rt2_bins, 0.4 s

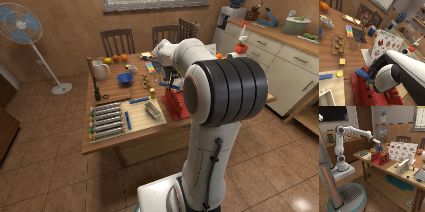R 652 -132 174, -1 0 -100, 75 -66 -1, 15, tips 22 48 177, 34 84 178, 9 84 178, -14 61 79, -31 60 72. Base. Head -18 46. Camera 18 132 675, 66 -21 -72, -30 -95 0

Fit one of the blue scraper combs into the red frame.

0 139 68 126 128 128 177 254 128 128 128 128 128 128 128 128 128 128 128 128 128 128 128 128 128 128 128 128
